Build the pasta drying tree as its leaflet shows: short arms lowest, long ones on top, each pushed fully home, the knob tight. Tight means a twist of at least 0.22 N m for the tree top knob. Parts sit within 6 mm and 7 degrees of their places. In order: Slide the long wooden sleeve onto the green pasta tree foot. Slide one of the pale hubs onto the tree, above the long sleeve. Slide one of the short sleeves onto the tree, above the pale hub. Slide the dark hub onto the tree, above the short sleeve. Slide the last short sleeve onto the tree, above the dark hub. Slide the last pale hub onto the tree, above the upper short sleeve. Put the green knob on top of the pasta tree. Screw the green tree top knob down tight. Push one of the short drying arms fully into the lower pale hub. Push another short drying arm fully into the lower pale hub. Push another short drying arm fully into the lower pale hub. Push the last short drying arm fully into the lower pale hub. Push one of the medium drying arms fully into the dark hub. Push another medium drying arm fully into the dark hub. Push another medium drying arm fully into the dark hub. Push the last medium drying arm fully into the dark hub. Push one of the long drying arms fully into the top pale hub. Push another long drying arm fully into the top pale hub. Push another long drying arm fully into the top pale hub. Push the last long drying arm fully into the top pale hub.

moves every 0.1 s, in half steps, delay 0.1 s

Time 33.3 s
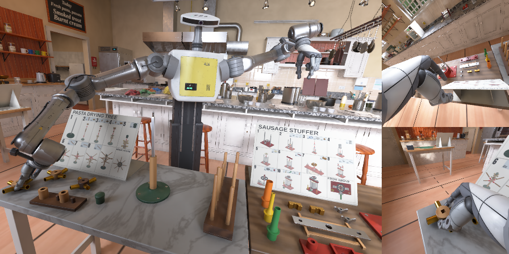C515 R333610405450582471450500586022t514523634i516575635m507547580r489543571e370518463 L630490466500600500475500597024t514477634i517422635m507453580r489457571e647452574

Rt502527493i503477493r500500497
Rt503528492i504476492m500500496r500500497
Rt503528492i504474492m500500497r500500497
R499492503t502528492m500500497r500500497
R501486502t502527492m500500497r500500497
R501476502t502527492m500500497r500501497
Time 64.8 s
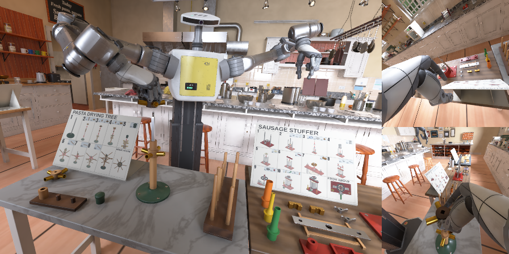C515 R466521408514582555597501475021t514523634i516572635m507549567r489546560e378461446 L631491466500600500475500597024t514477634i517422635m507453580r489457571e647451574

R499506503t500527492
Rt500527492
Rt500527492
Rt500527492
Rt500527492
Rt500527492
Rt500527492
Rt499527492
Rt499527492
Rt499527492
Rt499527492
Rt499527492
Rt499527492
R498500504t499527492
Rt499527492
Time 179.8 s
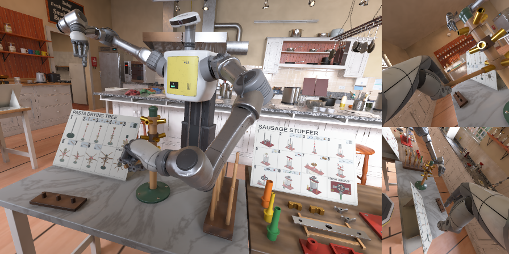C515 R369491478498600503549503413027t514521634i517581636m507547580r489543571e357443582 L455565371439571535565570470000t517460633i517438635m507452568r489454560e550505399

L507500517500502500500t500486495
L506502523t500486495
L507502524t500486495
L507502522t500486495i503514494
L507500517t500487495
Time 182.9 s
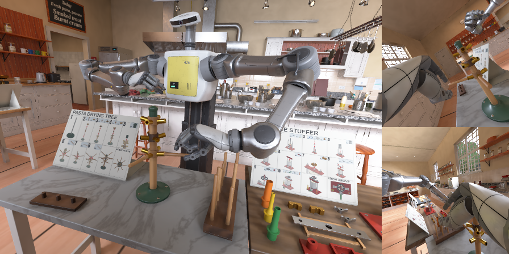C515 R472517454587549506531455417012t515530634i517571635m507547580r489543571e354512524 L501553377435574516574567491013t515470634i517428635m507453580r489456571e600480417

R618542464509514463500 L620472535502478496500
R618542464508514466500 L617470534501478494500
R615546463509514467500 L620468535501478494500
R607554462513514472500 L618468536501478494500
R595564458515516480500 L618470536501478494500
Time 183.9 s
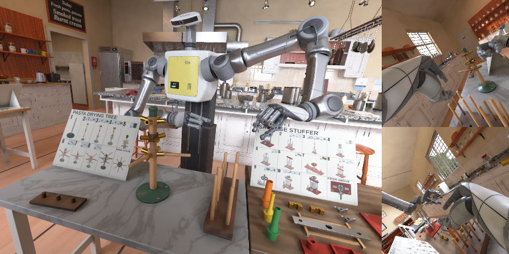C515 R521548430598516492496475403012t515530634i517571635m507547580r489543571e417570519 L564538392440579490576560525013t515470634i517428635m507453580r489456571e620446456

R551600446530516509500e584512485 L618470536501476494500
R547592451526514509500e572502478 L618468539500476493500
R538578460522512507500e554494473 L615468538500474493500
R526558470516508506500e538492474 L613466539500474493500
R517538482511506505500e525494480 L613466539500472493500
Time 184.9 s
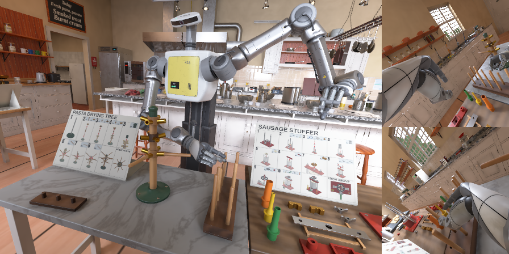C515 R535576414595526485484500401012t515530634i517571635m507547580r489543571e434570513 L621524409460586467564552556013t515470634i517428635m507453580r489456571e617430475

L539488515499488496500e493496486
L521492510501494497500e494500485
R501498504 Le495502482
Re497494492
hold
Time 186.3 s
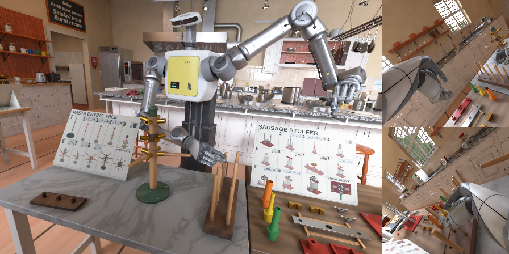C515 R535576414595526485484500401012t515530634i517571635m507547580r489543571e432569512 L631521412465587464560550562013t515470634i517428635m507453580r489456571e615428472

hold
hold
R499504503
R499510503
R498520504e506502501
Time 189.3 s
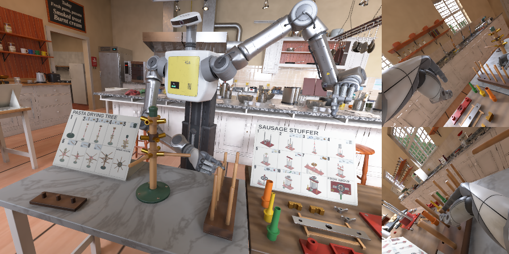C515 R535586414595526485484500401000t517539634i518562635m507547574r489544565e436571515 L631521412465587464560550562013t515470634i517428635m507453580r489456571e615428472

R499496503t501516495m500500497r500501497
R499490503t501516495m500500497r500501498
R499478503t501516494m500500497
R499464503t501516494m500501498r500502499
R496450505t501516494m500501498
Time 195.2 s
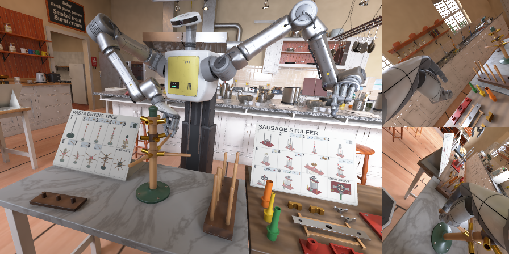C515 R477564447495599488595501468000t517539634i518562635m507548567r489547560e395453475 L631521412465587464560550562013t515470634i517428635m507453580r489456571e615428472

hold
R499500503
hold
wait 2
R497498499
R497500495
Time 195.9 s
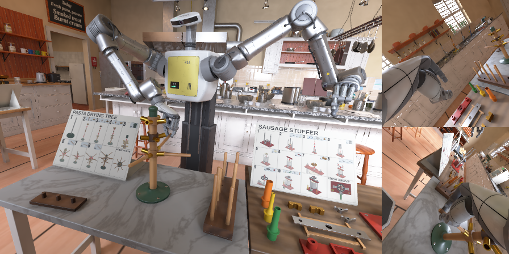C515 R477565447496599488595500468000t517539634i518562635m507548567r489547560e394454475 L631521412465587464560550562013t515470634i517428635m507453580r489456571e615428472

R495502489
R493502486
R493502483
R493502483
R494502487
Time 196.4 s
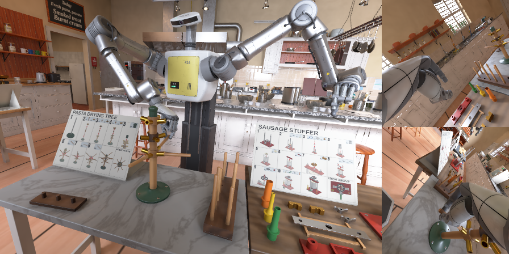C515 R476565443496599488595500468000t517539634i518562635m507548567r489547560e394455475 L631521412465587464560550562013t515470634i517428635m507453580r489456571e615428472

R496500493
R498500497
hold
hold
hold
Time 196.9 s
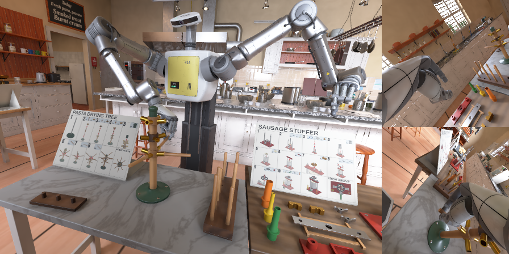C515 R475566441496599488595500468000t517539634i518562635m507548567r489547560e393456475 L631521412465587464560550562013t515470634i517428635m507453580r489456571e615428472

Rt501508497i501492497
R497500499t500499500i500499500
R497502499i500501500
R498504501
Rt500500499i500501500
R501500504t500499500i500501500
R501496509t499495500i499505500m500500501
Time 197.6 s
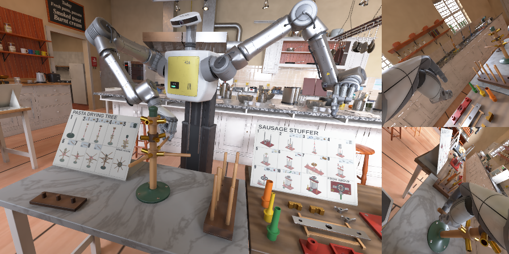C515 R475567441496599488595500468002t516537634i518564636m507548567r489547560e393457475 L631521411465587464560550562013t515470634i517428635m507453580r489456571e615428472

R502490511t499493500i499508499m500500502r500498505
R502482518t499494500i499506500m500499508r500497507
R500474522i499503500m500499505r500497507
R487466523501502497500m500499508r500499506
R467460520501504494500m500500506
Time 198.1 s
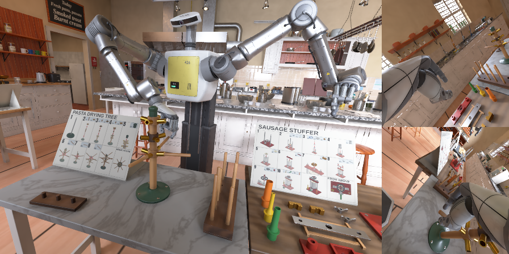C515 R476564443496599488595500468013t515530634i517571635m507547573r489544567e393454476 L631521412465587464560550562013t515470634i517428635m507453580r489456571e615428472

R437458511502508492500r500500503
R412456502502512489500
R391456496503514486500m500500501
R378458495502516484500
R373460501499516484500
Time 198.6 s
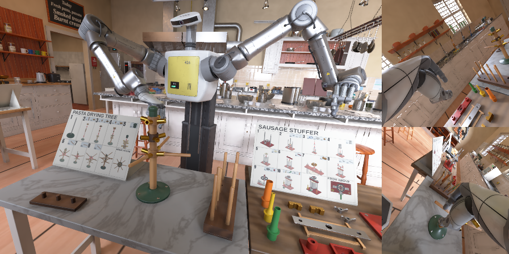C515 R459553445503599489592493460013t515530634i517571635m507547579r489543571e374451492 L631521412465587464560550562013t515470634i517428635m507453580r489456571e615428472

R374460510499516484500e407534630
R374460520497516485500e422536635
R372462528496516483500e433534644
R373462533495516482500e449532643
R375462536495516482500e465530634
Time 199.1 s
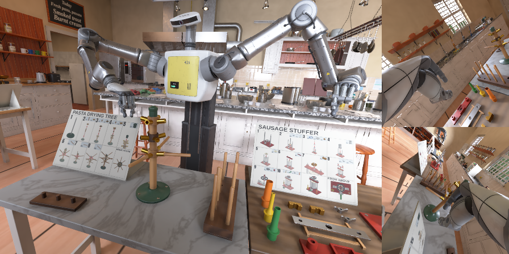C515 R424541449517597485582477447013t515530634i517571635m507547580r489543571e349460535 L631521412465587464560550562013t515470634i517428635m507453580r489456571e615428471

R378460541494516485500e477524631
R381460549493516486500e490518625
R385460558490518485500e500512628
R391458567490518485500
R397458572488518486500
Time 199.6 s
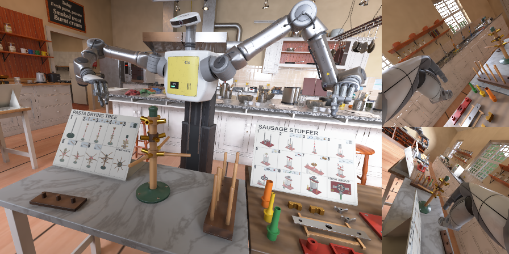C515 R396532459526593476571464439013t515530634i517571635m507547580r489543571e346464562 L631521412465587464560550562013t515470634i517428635m507453580r489456571e615428471

R405460574489518488500
R418466565491514490500
R435472554492512491500
R454482536494508494500
R471488522498506497500
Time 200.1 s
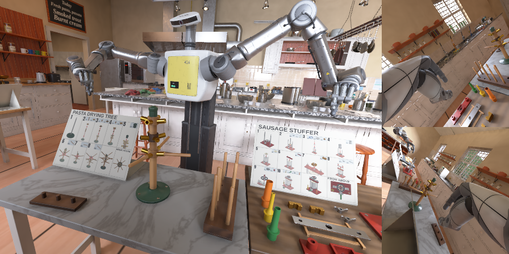C515 R373522476531587462556451433013t515530634i517571635m507547580r489543571e353461590 L631521412465587464560550562013t515470634i517428635m507453580r489456571e615428471

R488494511499502498500
hold
hold
hold
R499498503
B500500504
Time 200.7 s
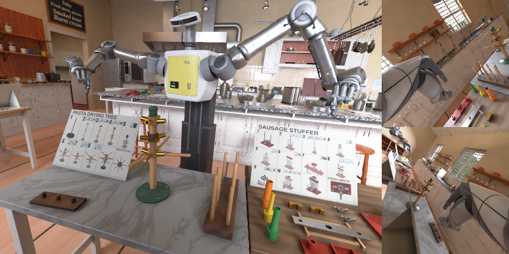C515 R370521478532587461555450433013t515530634i517571635m507547580r489543571e353461591 L631521412465587464560550562013t515470634i517428635m507453580r489456571e615428471

B500500516
B500500534
B500500550
B500500561
B500500568
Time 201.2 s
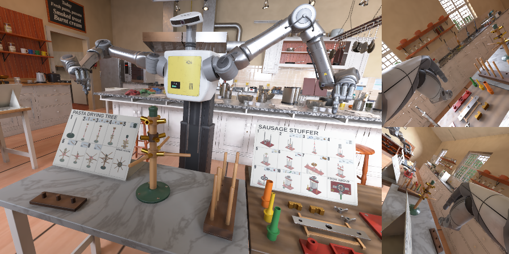C515 R378521464536587465562450439013t515530634i517571635m507547580r489543571e350461578 L644521426469587461553550568013t515470634i517428635m507453580r489456571e621428481

B500500569
B500500564
B500500553
B500500539
B500500521
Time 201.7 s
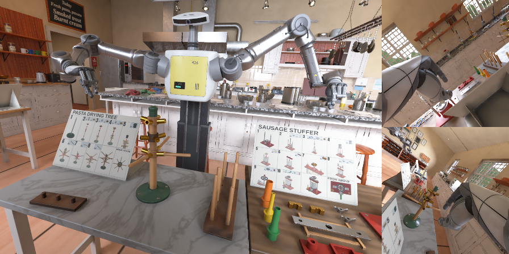C515 R398521439542587474574450454013t515530634i517571635m507547580r489543571e346461543 L666521460478587455537550578013t515470634i517428635m507453580r489456571e631428510

hold
hold
hold
hold
hold
R507498503497500502500
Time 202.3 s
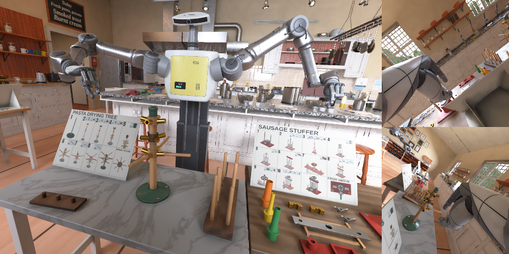C515 R400521436543587475575450456013t515530634i517571635m507547580r489543571e346461537 L668521464480587454535550579013t515470634i517428635m507453580r489456571e632428514

R511498502493498507500
R524496503486498512500
R536494503478496517500
R553496500474496522500
R568496497472494526500
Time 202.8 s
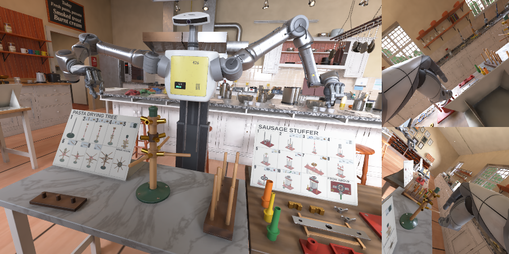C515 R405520436537587467579452462013t515530634i517571635m507547580r489543571e346461539 L668521464480587454536550579013t515470634i517428635m507453580r489456571e632428514

R585500493475494527500
R598502487476494526500
R608506481483496521500
R615508478488496518500
R622508473491498516500
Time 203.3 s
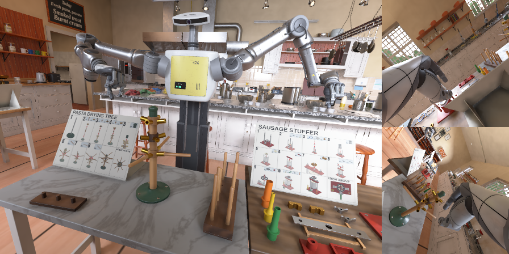C515 R426521432519585450590465474013t515530634i517571635m507547580r489543571e346462529 L668521464480587454536550579013t515470634i517428635m507453580r489456571e632428514

R625508474491498516500
R625508474492496517500e563448347
R623512475494496516500e580454347
R619520475496498515500
R614528476495498513500
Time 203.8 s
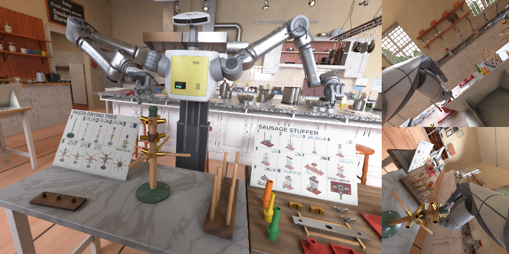C515 R461525424507583445595478479013t515530634i517571635m507547580r489543571e364449484 L668521464480587454536550579013t515470634i517428635m507453580r489456571e632428514

R609540475496498512500
R606552474500498510500e619508379
R603560474503498508500
R600566473504498507500
R600570473504498507500
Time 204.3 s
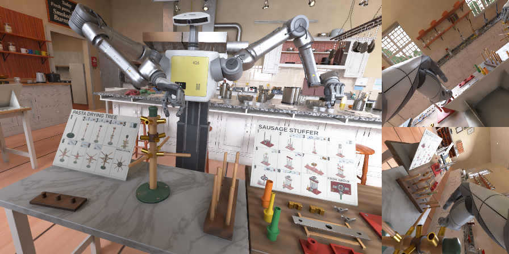C515 R488537416500583445597487481013t515530634i517571635m507547580r489543571e392452455 L668521464480587454536550579013t515470634i517428635m507453580r489456571e632428514

R599572474503498508500e621544428
R599572474504496507500e624544440
R597570473504496507500
R597570473504498507500
R594570475503498505500
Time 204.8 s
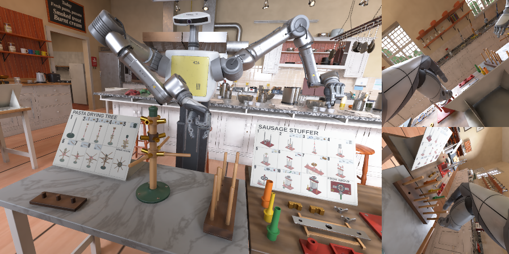C515 R514556408495585448598495483013t515530634i517571635m507547580r489543571e423463440 L668521464480587454536550579013t515470634i517428635m507453580r489456571e632428515

R582568478503498505500
R567562481502498503500e581550488
R550552488
R532540493501500502500
R515526497
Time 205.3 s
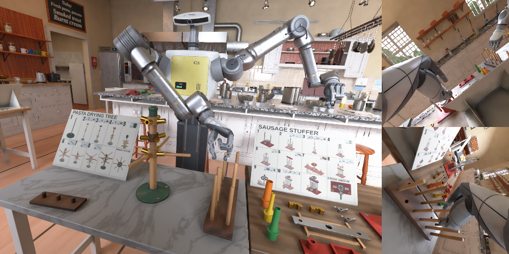C515 R532572403492587450599500484013t515530634i517571635m507547580r489543571e441474437 L668521464480587454536550579013t515470634i517428635m507453580r489456571e632428515

R504514499
hold
hold
hold
hold
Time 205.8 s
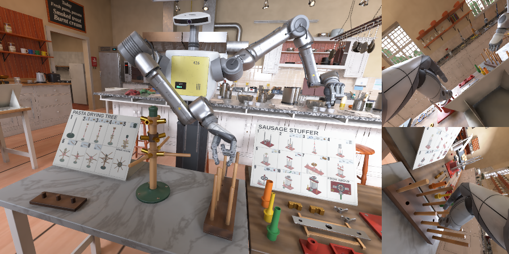C515 R533575403492587451599500484013t515530634i517571635m507547580r489543571e442476437 L668521464479587454536550579013t515470634i517428635m507453580r489456571e632428515

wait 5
R499500503
hold
hold
hold
R498502504
R498508504
R498518501501500497500
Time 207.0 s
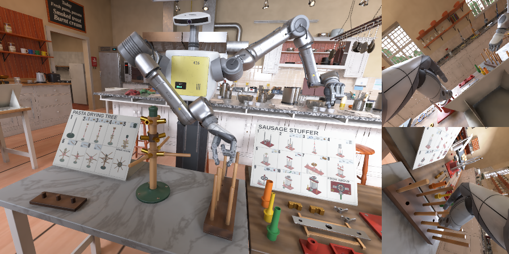C515 R533575403492587451599500484013t515530634i517571635m507547580r489543571e442478437 L668521464479587454536550579013t515470634i517428635m507453580r489456571e632428515

R498528501
R497534502
R499532503t500501500i500499500
R499524503
R499516503t500505499i500494499m500500499r500500499
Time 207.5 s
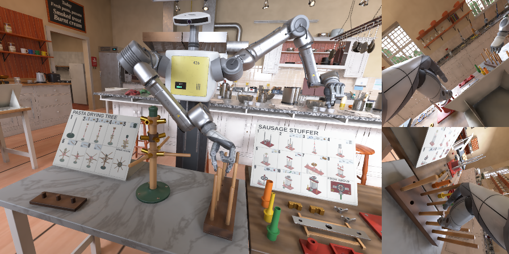C515 R533582403493587451599499484013t515530634i517571635m507547580r489543571e441485437 L668521464479587454536550579013t515470634i517428635m507453580r489456571e632428515

Rt500500501i500499500m499500501r500500501
R498500504500498500500t499500500i500499500r500500501
R498498504t500506499i501494499m500500499r500500499
Rt500501500i499500500m500501500r500500499
Rt500504499i500497499m500500499
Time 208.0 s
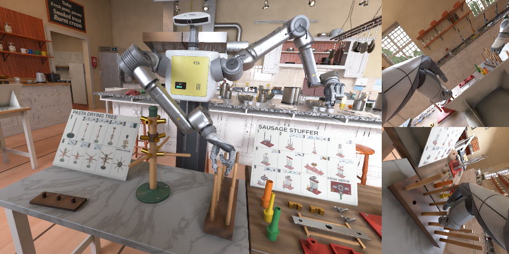C515 R533585403493587451599500485008t516533634i517567635m507547580r489543572e441488438 L668521464479587454536550579013t515470634i517428635m507453580r489456571e632428515

Rt500499501i500501501m500500501r500500501
R498498501t500502501i500498501
Rt500502501i500498501
Rt501504500i500495500
Rt501505500i501494500
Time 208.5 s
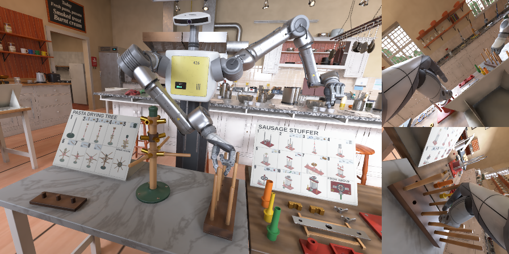C515 R533585403493587451599500485003t516536635i517564636m507547580r489543572e441488438 L668521464479587454536550579013t515470634i517428635m507453580r489456571e632428515

Rt501505500i501494500
Rt500506498i501494498r500500499
Rt501512496i502488495m500500497r500500497
Rt502518493i503483492
Rt502517494m500500496r500500497
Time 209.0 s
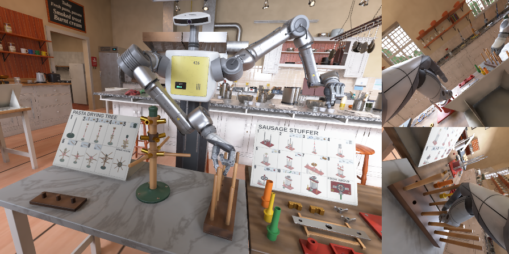C515 R533585403493587451599499485000t517538634i517561636m507547578r489543570e441488438 L668521464479587454536550579013t515470634i517428635m507453580r489456571e632428515

Rt502518494i503482493m500500497r500500497
Rt502517494m500500497r500500497
Rt502517494m500500497r500500497
Rt502518494m500500497r500501497
Rt502518494m500500497r500501497
Rt502518494m500500497r500501497
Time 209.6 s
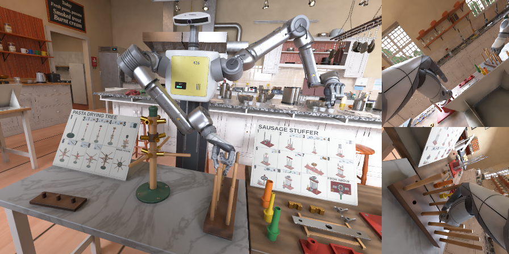C515 R533585403493587451599499485000t517539634i518561636m507547572r489544563e441488438 L668521464479587454536550579013t515470634i517428635m507453580r489456571e632428515

Rt502517494m500500497r500501497
R499490503t502517494m500500497
R499478503t502517494m500501498r500501499e509476499
R498460501t502517494m500501498r500501499e511456498
R498442501t502517494
R498422501
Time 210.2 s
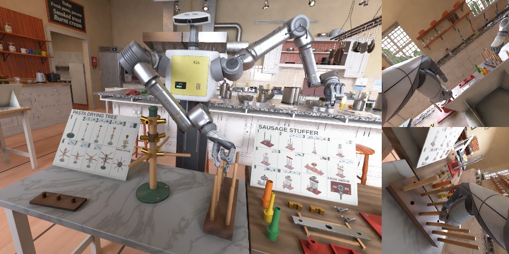C515 R533581403493587451599499485000t517539634i518561636m507548568r489546561e442483437 L668521464479587454536550579013t515470634i517428635m507453580r489456571e632428515

R498404501
R499396503
R498394504e507392517
R499392503
R498392501
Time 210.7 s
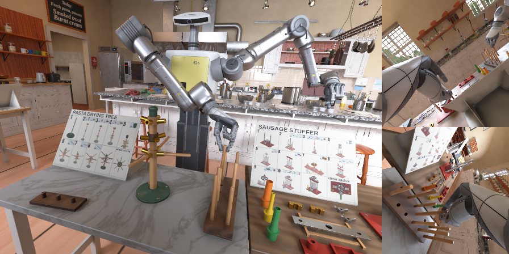C515 R533555403493587451599499485000t517539634i518561636m507548568r489546560e441455441 L668521464479587454536550579013t515470634i517428635m507453580r489456571e632428515

R494396499500502500500
R485402496501506497500
R466414489504510495500
R446428481506516491500e460446527
R424444469507524486500e437468521
